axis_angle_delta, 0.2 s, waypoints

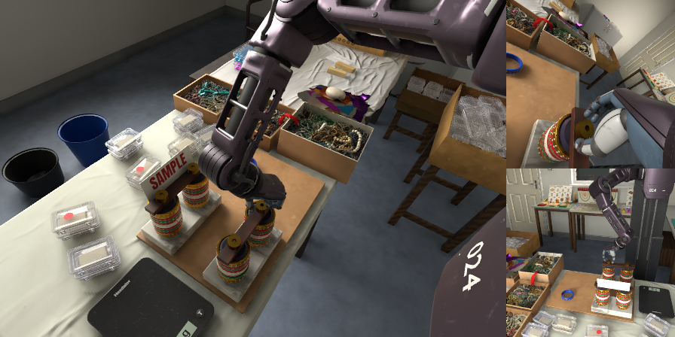R 341 -251 176, 0 1 -100, -57 -82 0, 33, tips 13 16 104, 20 62 106, 5 62 105, -8 34 55, -18 33 50. Base. Camera 222 107 693, 26 -63 -73, -89 -46 8

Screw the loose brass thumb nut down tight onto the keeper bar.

position: -0.1 0.0 -0.1; rotation: -0.59 -0.02 -0.81 0.2; gripper: 2.6; thumb: 0.0 0.5 0.0; index: 0.0 -0.6 0.0; middle: 0.0 -0.4 0.0; ring: 0.0 0.0 0.0; little: 0.0 0.0 0.0
base: 0.0 0.0 0.0
